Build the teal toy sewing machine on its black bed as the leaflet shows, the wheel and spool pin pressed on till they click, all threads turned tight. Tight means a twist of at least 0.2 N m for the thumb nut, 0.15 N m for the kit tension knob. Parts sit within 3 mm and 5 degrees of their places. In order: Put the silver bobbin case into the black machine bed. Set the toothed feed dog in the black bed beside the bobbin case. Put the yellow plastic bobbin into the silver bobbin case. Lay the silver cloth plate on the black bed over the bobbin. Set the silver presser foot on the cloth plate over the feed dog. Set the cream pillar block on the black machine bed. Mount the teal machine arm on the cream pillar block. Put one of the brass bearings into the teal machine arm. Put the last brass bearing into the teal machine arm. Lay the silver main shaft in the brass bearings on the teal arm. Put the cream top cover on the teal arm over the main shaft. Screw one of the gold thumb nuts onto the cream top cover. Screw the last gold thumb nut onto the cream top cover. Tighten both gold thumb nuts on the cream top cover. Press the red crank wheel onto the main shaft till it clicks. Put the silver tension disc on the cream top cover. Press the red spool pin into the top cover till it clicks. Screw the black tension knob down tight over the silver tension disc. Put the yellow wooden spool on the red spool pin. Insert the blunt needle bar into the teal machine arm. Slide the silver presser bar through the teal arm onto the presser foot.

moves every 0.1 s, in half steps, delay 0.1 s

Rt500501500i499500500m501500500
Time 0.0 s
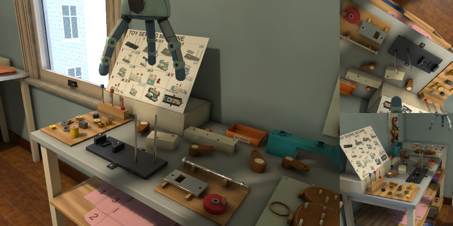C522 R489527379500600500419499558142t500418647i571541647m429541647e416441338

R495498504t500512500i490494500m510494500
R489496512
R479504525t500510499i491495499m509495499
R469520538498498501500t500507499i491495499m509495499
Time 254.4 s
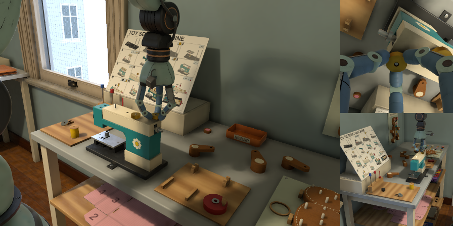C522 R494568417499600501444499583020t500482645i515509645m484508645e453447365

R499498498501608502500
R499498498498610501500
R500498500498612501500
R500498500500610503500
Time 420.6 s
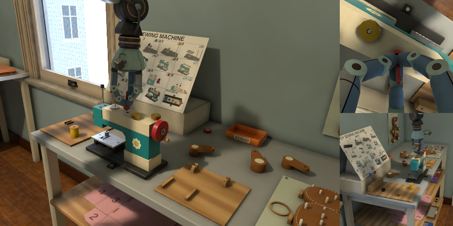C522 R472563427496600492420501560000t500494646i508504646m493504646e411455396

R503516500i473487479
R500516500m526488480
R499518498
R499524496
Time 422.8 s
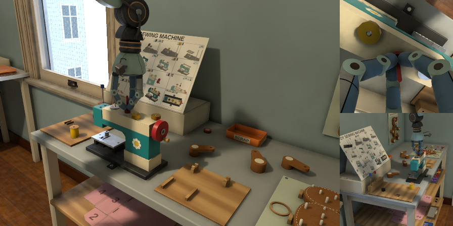C522 R473566427496600492420501560004t500492645i510506646m490500646e412455397

Rt500489501i509505500m489512500
Rt500492501i506503500m493507500
Rm498502500
hold
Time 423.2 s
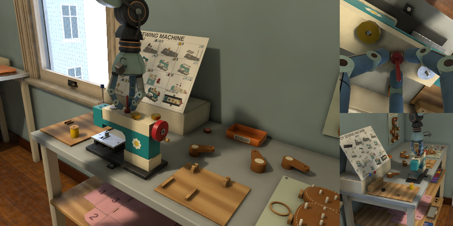C522 R473565427496600492420501560027t500479647i518510646m481511646e411455397

R500498500
R500488500
R500476500
R500468500
R500464500
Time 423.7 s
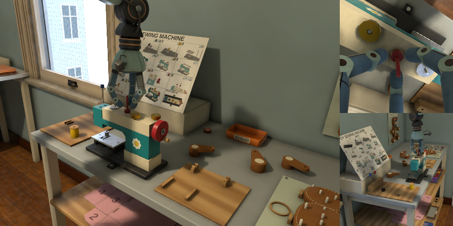C522 R473562427496600492420501560026t500479647i519510646m481511646e410454396

R500476500
hold
hold
hold
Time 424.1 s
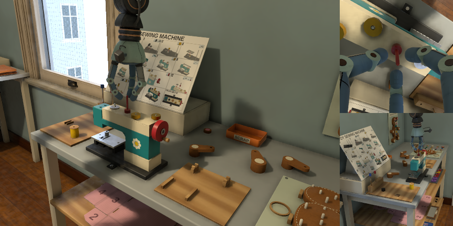C522 R473558427496600492420501560026t500479647i519510646m481511646e409453395

R497480505500494500500t500495500i504503500m496502500
R490464516500486500500
R474478543502480499500
R459504569503476500500
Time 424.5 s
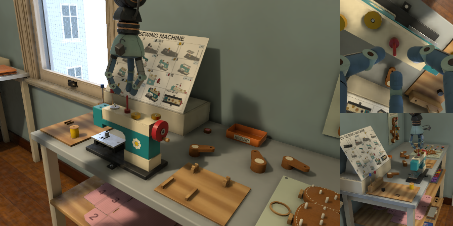C522 R469554434497600493414501551035t500475647i522513646m478512646e406452396

R451524581503474500500
R452534583503476500500
R450538584503478500500
R452538583503478500500
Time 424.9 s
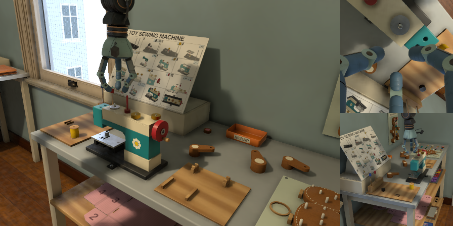C522 R459560450498600493407501537036t500474647i522513646m477513646e404454403

R451538581503476500500
R449538582504476502500
R450538584504478502500
R450538584503478500500
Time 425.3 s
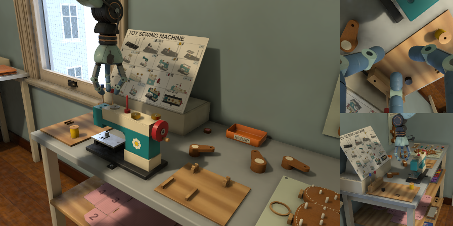C522 R449568467499600495402500520036t500474647i522513646m477513646e404460413

R451538581503476500500
R449538582504476502500
R452536583506478500500
R452538583506478500500
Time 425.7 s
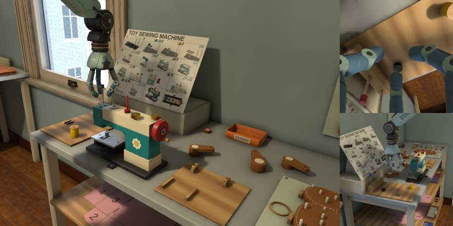C522 R438576485499600496400499503036t500474647i522513646m477513646e402467423

R452546580503476500500
R457556570503474500500
R469570553506474500500
R480580532506476500500
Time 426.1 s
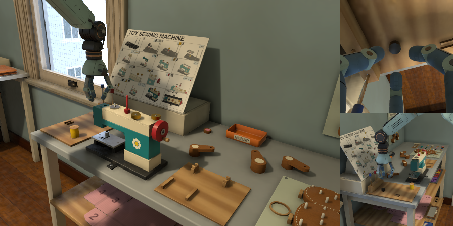C522 R429588500499600498401499484036t500474647i522513646m477513646e400478434

R492570515503484500500
R498550504
R500526500503498500500
R500510497
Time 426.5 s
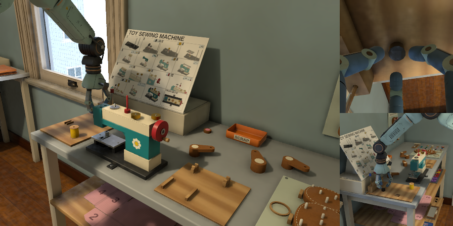C522 R428600502499600500403499476036t500474647i522513646m477513646e401485439

hold
hold
R500510500
R499520498
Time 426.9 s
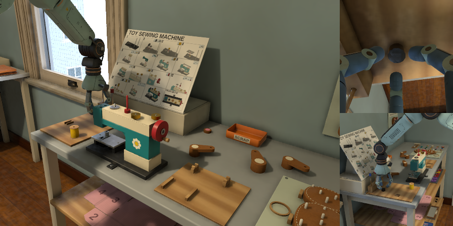C522 R428601502499600500403499476036t500474647i522513646m477513646e401485439

R499522498
R500516500
hold
R500504500
